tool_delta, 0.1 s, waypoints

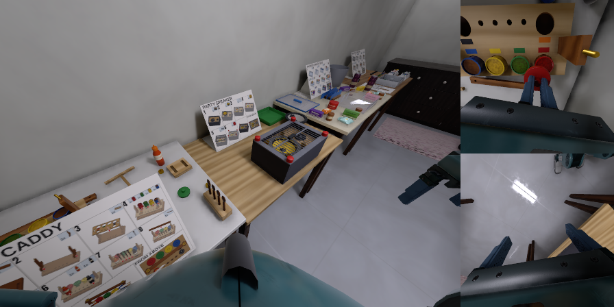R 474 321 193, 0 100 0, -100 0 4, 110. L -726 459 146, 0 100 1, -83 1 -55, 13. Base. Camera 604, 0 67 74, 100 0 0

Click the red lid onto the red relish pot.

R500500501 L515514514500500501488 B500500500
